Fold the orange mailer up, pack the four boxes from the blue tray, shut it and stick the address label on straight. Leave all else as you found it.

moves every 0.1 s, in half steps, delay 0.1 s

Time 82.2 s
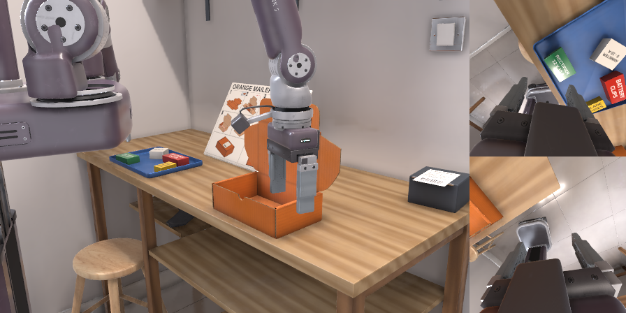C515 R522569422500600500532500405094e495449418 L394584624500600500600500498080e398480570

B497538435
B497532445
B498525456
B498517470
B499509485
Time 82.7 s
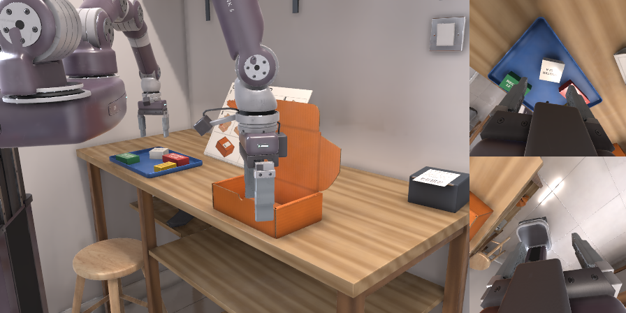C515 R508569416500600500513500401094e480449418 L424584639500600500598500478080e418479587

hold
hold
hold
hold
hold
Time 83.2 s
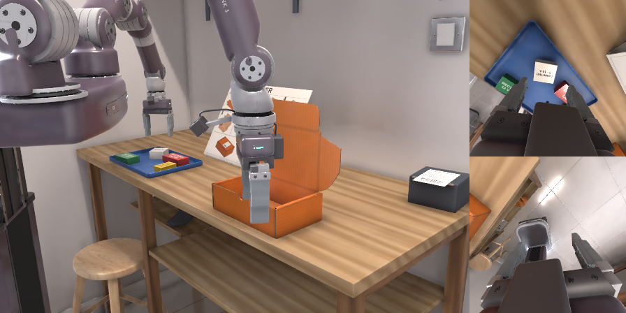C515 R507569416500600500511500401094e478449418 L426584640500600500597500477080e421480589

L496518502
L493536502
L492554504500498500500
L491562505
L492562504
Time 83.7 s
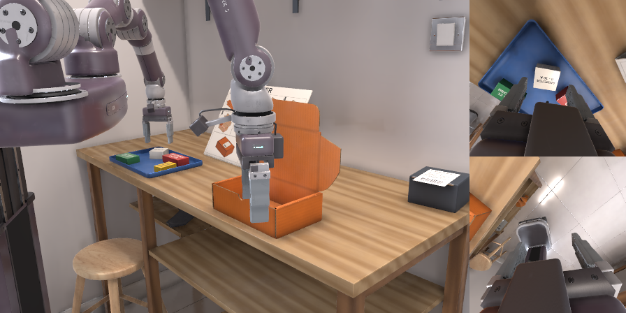C515 R507569416500600500511500401094e478449418 L425592641500600500597500478080e420486590

L496554502
L498540499
L498528496501500498468
L498512499
hold
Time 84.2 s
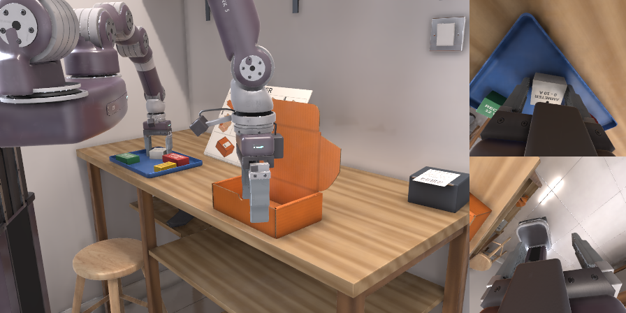C515 R507569416500600500511500401094e478449418 L424604642500600499597500478059e420499591

hold
hold
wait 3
L498498499
L498476499
L500448497
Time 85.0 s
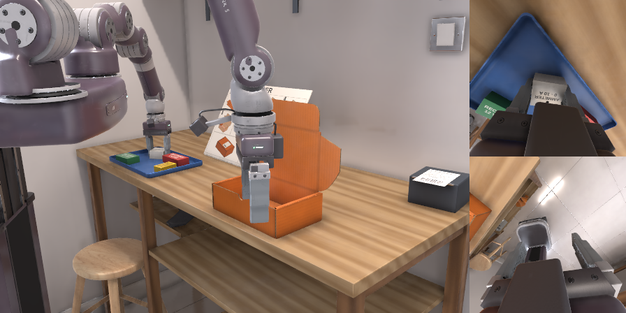C515 R507569416500600500511500401094e478449418 L424604642501600500597499478057e419500591

L504414488500504500500
L512400471499510502500
L530416439499516502500
L548450406497518500500
L559478386497518500500
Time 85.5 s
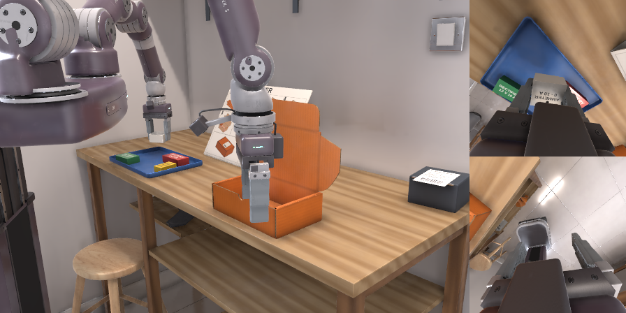C515 R507569416500600500511500401094e478449418 L428586636500600501596501472057e422478588

L561490383498518499500
L560496382498518499500
L561496380498518499500
L562496378497518500500
L561496380497518500500
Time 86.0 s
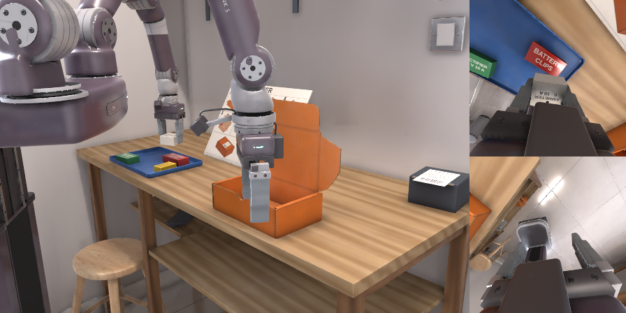C515 R507569416500600500511500401094e478449418 L444583607500600501590501457057e434464577

L561496380498518499500
L560498382497518498500
L558498380497518498500
L559498379498518499500
L561496380498518499500
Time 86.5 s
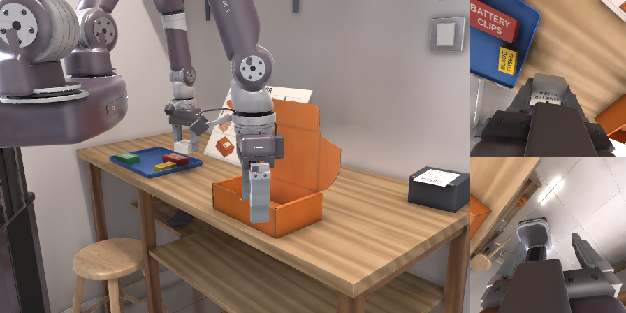C515 R507569416500600500511500401094e478449418 L461583577500600500582501443057e450459562

L562496381498518499500
L563498384498518499500
L563498384497520500500
L564498385499520502500
L569498386500518500500
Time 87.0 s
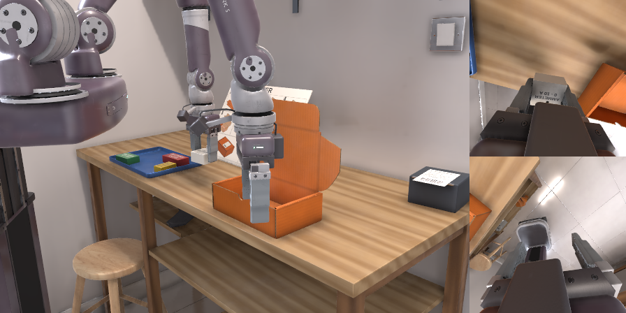C515 R507569416500600500511500401094e478449418 L479584544500600500570500429055e469458537

L567500385498514499500
L567500385498510499500
L569500386498506499490
L568500388
L561500396
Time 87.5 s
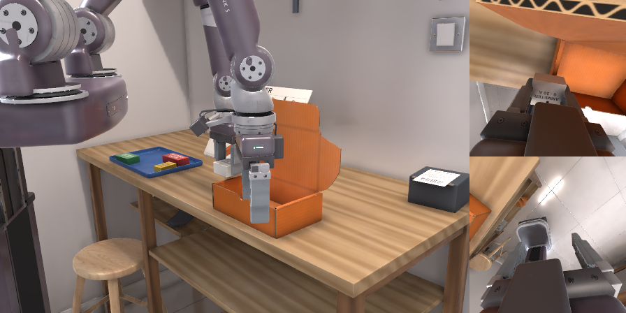C515 R507569416500600500511500401094e478449418 L496584519499600501564501423055e476460517

L554500408
L544500425
L533498442
L519498466
hold
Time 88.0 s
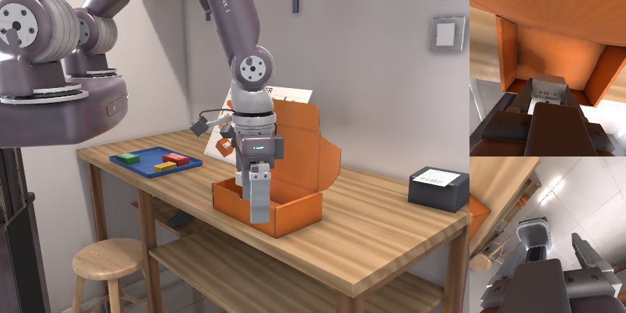C515 R507569415500600500511500401094e478449418 L509584497499600501563501423055e479465502

L498498499
hold
L497502500
L497518500
L496536499
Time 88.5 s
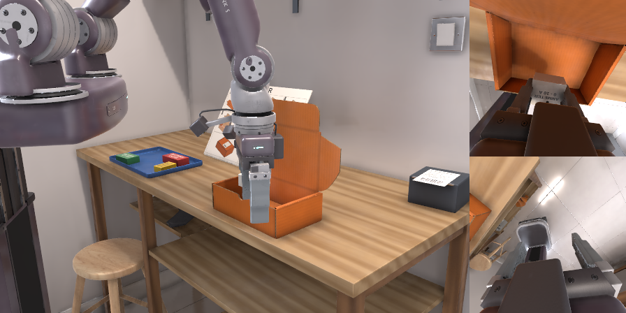C515 R507569416500600500511500401094e478449418 L511585495500600500563500423055e480466501

L496554499
L497564500
L497562500
L496552502
L497538500500502497500
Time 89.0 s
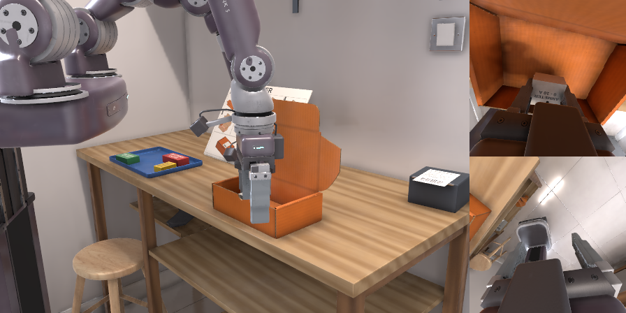C515 R507569415500600500511500401094e478449418 L510598495499600500563501423055e483478500

L497526500
L497512500
L499504502500500500510
L499504502500500500506
L499496502
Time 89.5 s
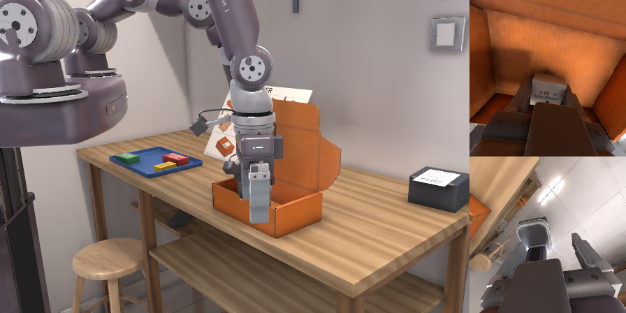C515 R507569415500600500511500401094e478449418 L510605495500600500563500422065e484483500

L497472500
L497446500
L500420500
L498406506500500500511
L480412532
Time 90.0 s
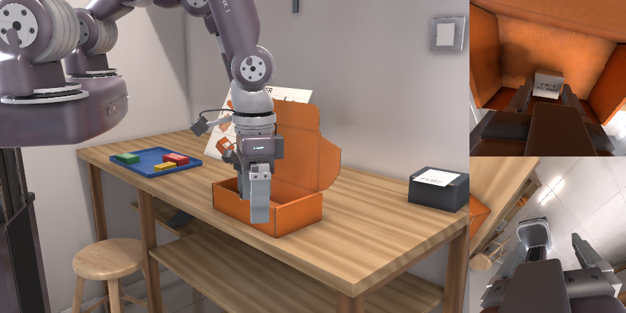C515 R507569415500600500511500401094e478449418 L510593495501600500563499422061e481470501

L459432565
L444464591
L436488605500506503500
L431500608500522503500
Re502500501 L431500608502536501500e473492580
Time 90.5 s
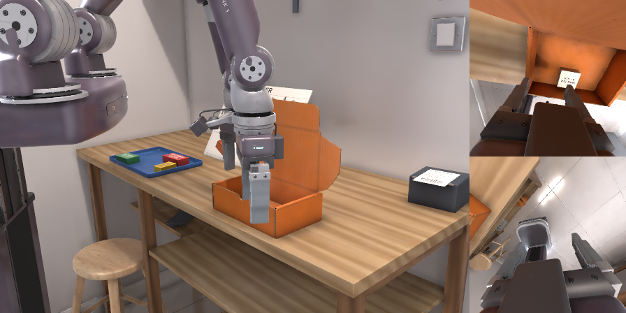C515 R507569416500600500511500401094e478449418 L500581512501600500561499421072e476459513

L432500609502544501500
L432502609502546501500
L432502609502546501500
L436502610500544500500
L439502610500544500500
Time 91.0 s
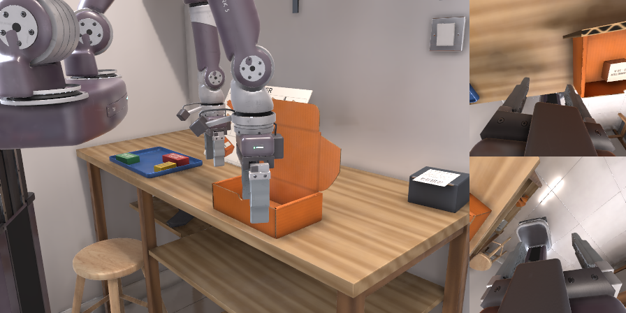C515 R507569416500600500511500401094e478449418 L481582542500600499525499403072e466457539

L441502614502546501500
L438502614502546501500
L441502614502546501500
L446502615503546500500
L443504615503546500500
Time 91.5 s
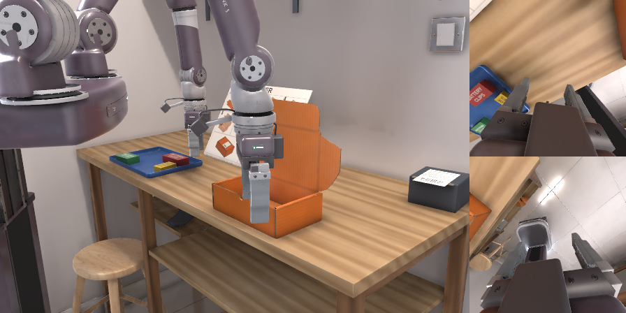C515 R507569416500600500511500401094e478449418 L468583568500600499488499401072e455458557

L443504615503546500500
L444502614502546501500
L444502614502544501500
L446502611503544500500
L452502597504538501500
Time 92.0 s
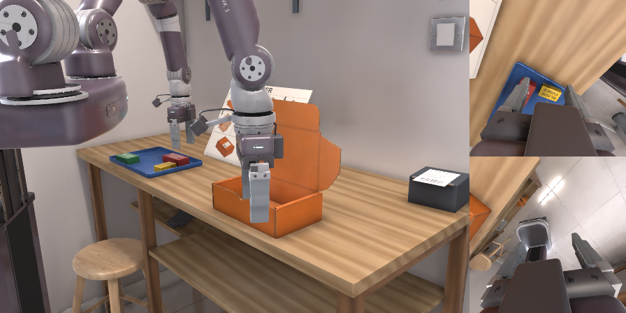C515 R507569416500600500511500401094e478449418 L453584598501600498450499414072e441463573

L459500582504532501500
L467500565502526501500
L475500549502520501500
L485500526502512501500
hold
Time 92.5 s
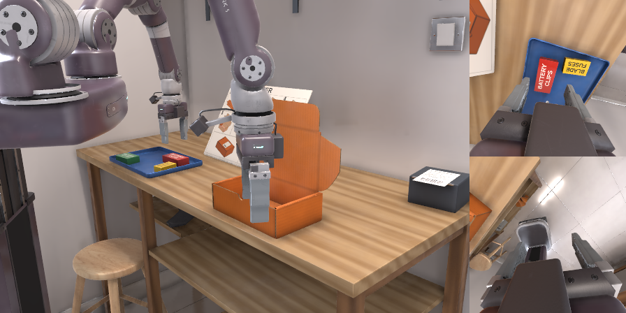C515 R507569416500600500511500401094e478449418 L444584618500600499428499431072e433469581

hold
L498496499
L498500499
L498516499
L498536499
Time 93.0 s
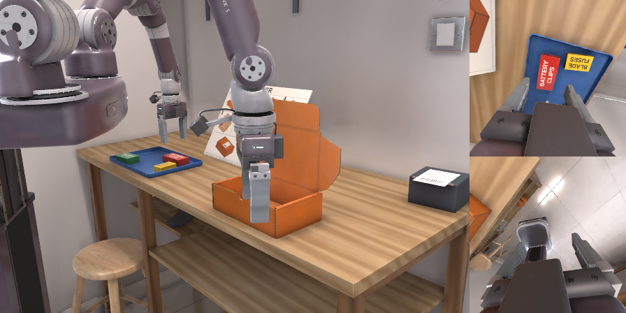C515 R507569416500600500511500401094e478449418 L443584619500600499427499432072e432470582

L498552499
L498560499501498498500
L498560499
L500552497
L500538497
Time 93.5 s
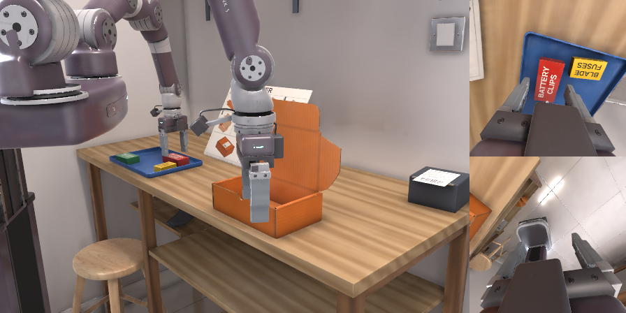C515 R507569416500600500511500401094e478449418 L443598619500600499427499431072e433481585

L498524499502500501468
L498512499
hold
hold
hold
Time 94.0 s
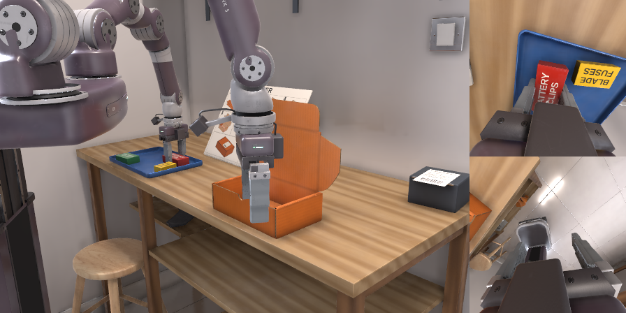C515 R507569416500600500511500401094e478449418 L443604619500600499427499431047e433487585

hold
L498496499501500498490
L498476499
L500448497500498500500
L503416490500484500500
L508402473500468500500
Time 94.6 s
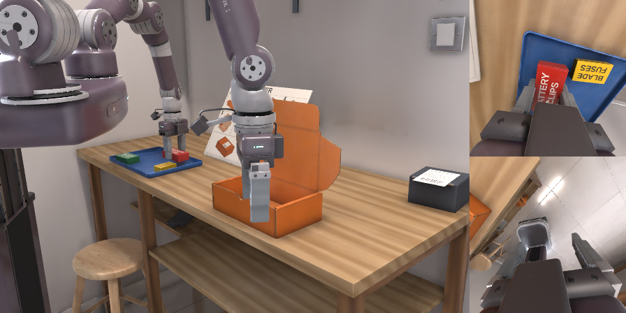C515 R507569416500600500511500401094e478449418 L443597619500600500428500430047e433483585

L524420440499454502500
L540448407497446500500
L549476389497442500500
L551490383497442500500
L552498378497442500500
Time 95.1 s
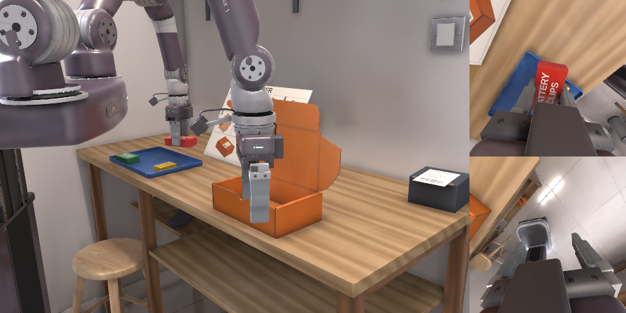C515 R507569416500600500511500401094e478449418 L453583600500600501466501406047e439464574

L552498378498442499500
L552498378498442499500
Re502500501 L549496379498442499500e552490427
L552498378498442499500
L554498382498442499500
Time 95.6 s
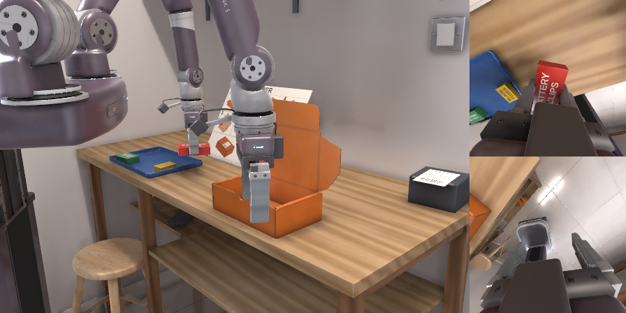C515 R507569416500600500511500401094e478449418 L469583567500600501522501402047e456459555

L557498382497442500500
L563498387497444500500
L569500392498454499500
L575500394498468499500
L580500398498484499500
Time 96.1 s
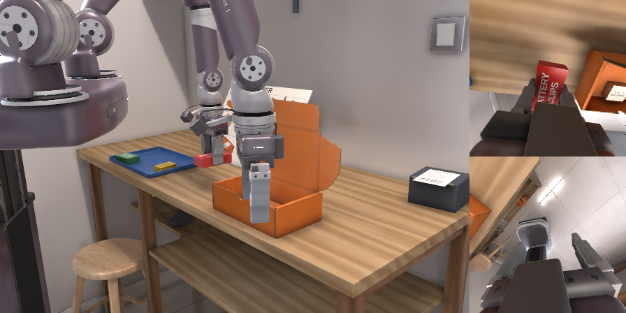C515 R507569416500600500511500401094e478448418 L484584541500600500559500420047e469458538

L582500402
L579500412
L572500421498500499500
L558500436
L543500452
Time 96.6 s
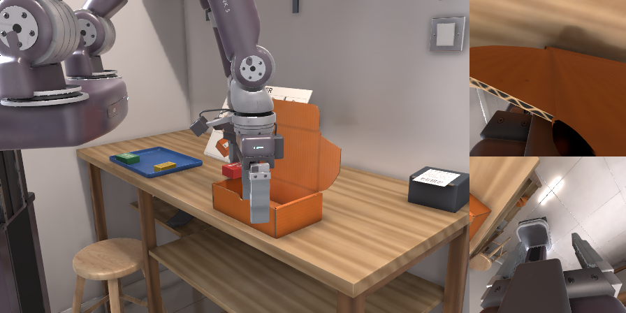C515 R507569416500600500511500401094e478448418 L505584518499600500563501422047e478462518

L524498473
hold
hold
L497498500
L498502499
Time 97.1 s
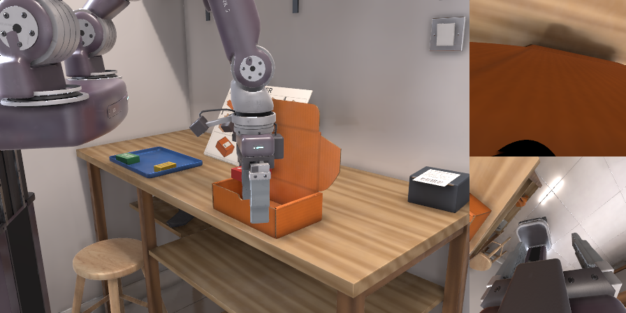C515 R507569416500600500511500401094e478448418 L509584513500600500563500422047e480464514

L502518501
L503536502
L502554504
L500562503
L497560500
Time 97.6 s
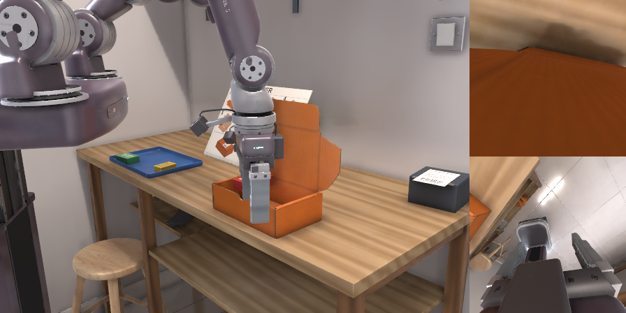C515 R507569416500600500511500401094e478448418 L510593514499600500563500422047e483470514

L498552499
L498538499
L497524500
L497512500
L499504502500500500510
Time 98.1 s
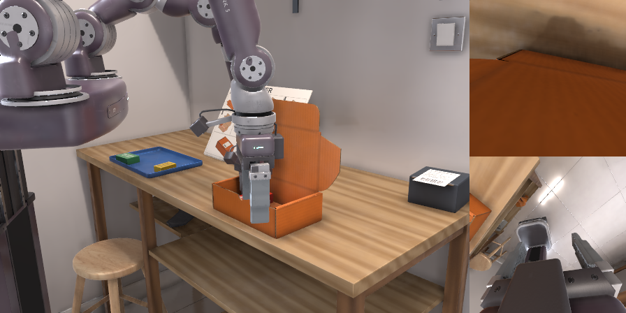C515 R507569416500600500511500401094e478448418 L510604514500600500563500422047e485482514

L497500500500500500506
L499496502
L498474499
L498448499
L497420500
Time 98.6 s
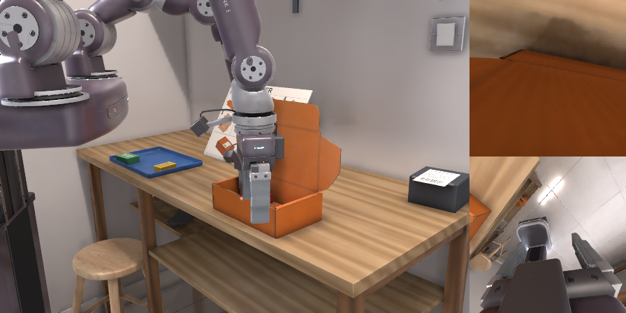C515 R508569416500600500511500401094e478448418 L510600514501600500563499422053e484477514

L493406505
L473412527
L449432552
L428464573
L415488586
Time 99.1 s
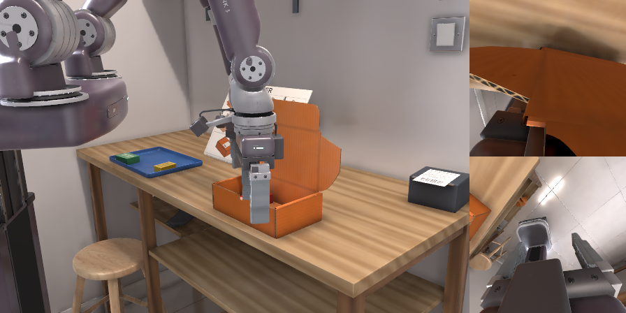C515 R507569415500600500511500401094e478448418 L503581520501600500563499422053e478461518

L410500589500498503500
L411502591500494503500
L412502593502494501500
L415502596502494501500
L416504597502494501500
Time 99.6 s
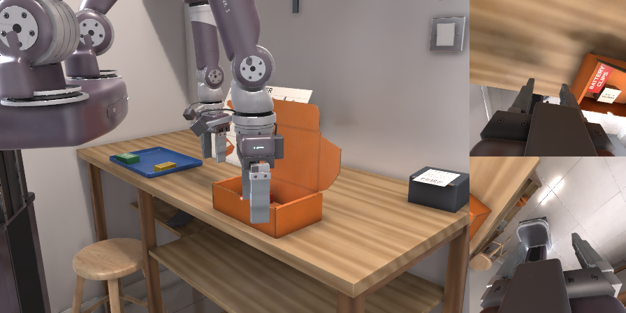C515 R507569416500600500511500401094e478448418 L481582544501600499565499424053e469456536

L422504599500494500500
L425502602500494500500
L429502604499494502500
L429502604500494500500
L429502604500494500500
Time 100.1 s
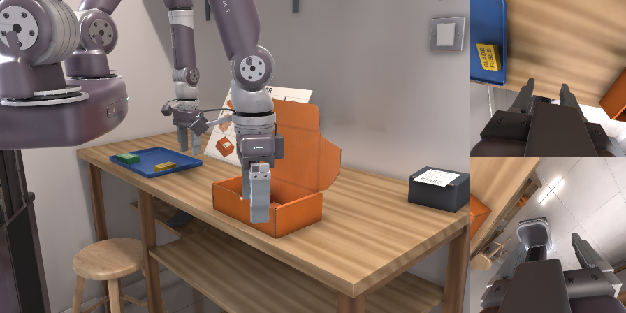C515 R507569416500600500511500401094e478449418 L460583572500600499569499428053e451457563

L430502603500494500500
L431502598502494501500
L437502587
L445502576502496501500
L458502561502496501500
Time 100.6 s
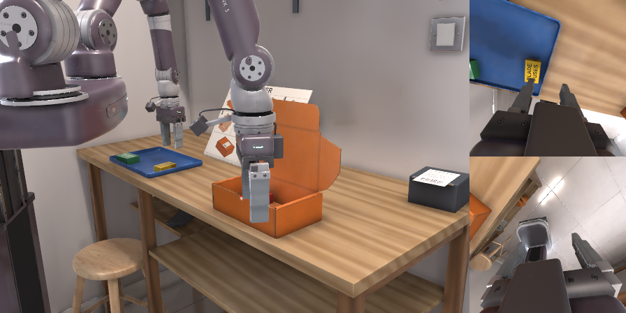C515 R507569416500600500511500401094e478449418 L444583596501600499572499431053e435461576

L468500544
L482500524
L491498508
hold
hold
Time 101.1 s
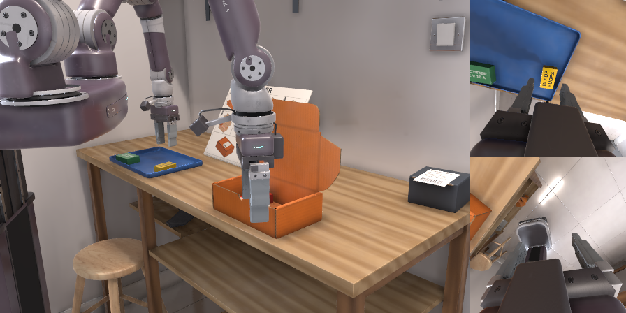C515 R507569416500600500511500401094e478449418 L439584602500600499573499432053e432462578

hold
hold
L498498496
hold
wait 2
L500516497
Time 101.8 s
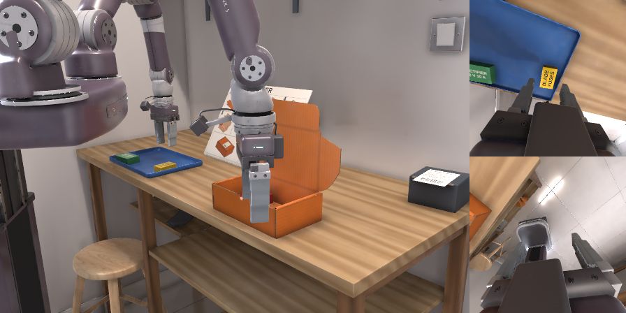C515 R507569416500600500511500401094e478449418 L439584602500600499573500432053e432462578

L500534497
L498548499
L498550499
L498544499
L498534499
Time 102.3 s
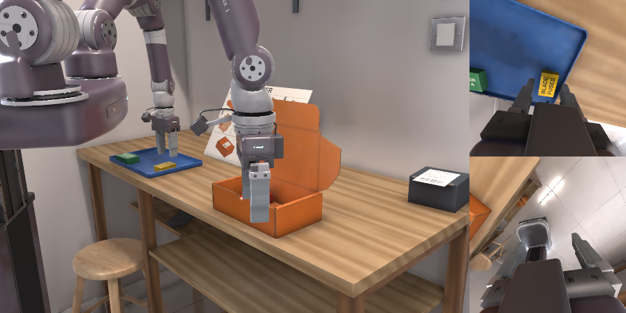C515 R507569416500600500511500401094e478449418 L439594602500600499573499432053e433470581

L498518499
hold
hold
hold
hold
L498512499
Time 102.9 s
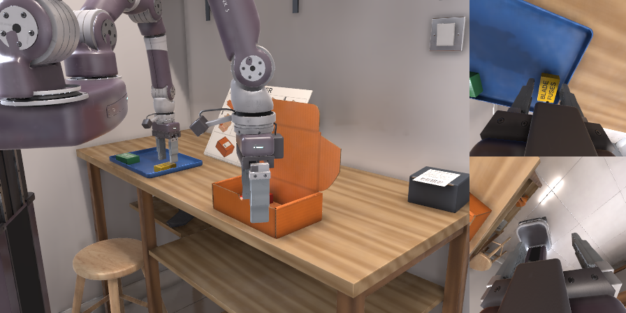C515 R507569416500600500511500401094e478449418 L439598602500600499573500432053e433475582

L498528499
L498532499
L498524499503498500479
L501512496
L503502492
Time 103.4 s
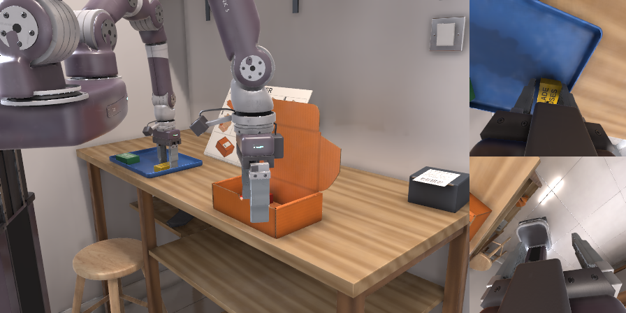C515 R507569416500600500511500401094e478449418 L440604602500600500574500432039e434480583

hold
L501494496
L498472499
L500444497500500500490
L504416488498502499500
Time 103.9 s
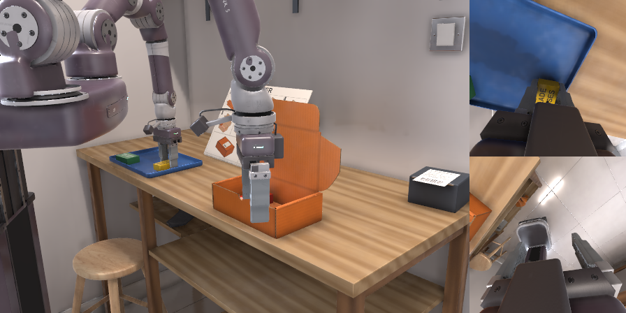C515 R507569416500600500511500401094e478449418 L440601602500600500574500432039e434478583

L514404473498504499500
L534422443
L556454412499504502500
L569480392499506502500
L572492386497506500500
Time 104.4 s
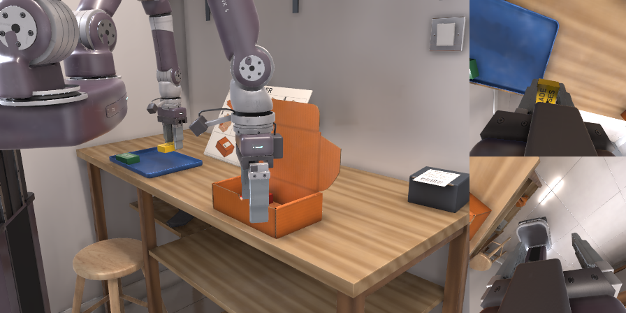C515 R507569416500600500511500401094e478449418 L451583586499600501571501430039e443459570

L570498385498506499500
L569498386498504499500
Re502500501 L570498385498504499500e566498412
L572498386499506502500
L574498390500506500500
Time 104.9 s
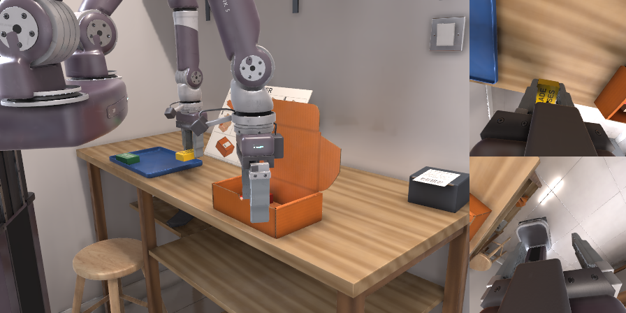C515 R507569416500600500511500401094e478448418 L468584559500600500569500427039e459457555

L577496392500504500500
L580496395500504500500
L583496395500506500500
L584496396500506500500
L585498394500506500500
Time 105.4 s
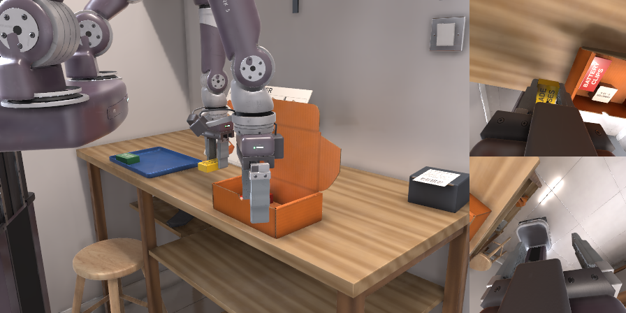C515 R507569416500600500511500401094e478448418 L488584531500600500565500424039e477458532

L584498393
L579500392498502499500
L579500392
L578502394
L573500400
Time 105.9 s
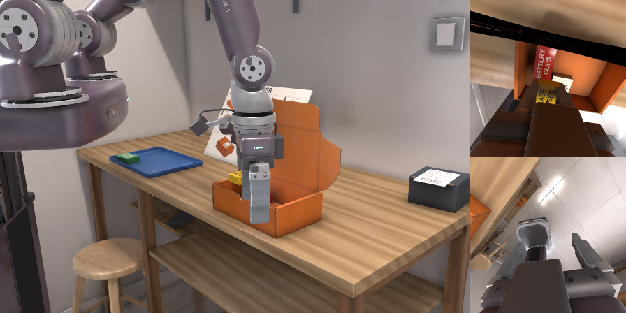C515 R507569416500600500511500401094e478448418 L510584504499600501564501423039e483462509

L565500411
L551500428
L539500444
L522500469
hold
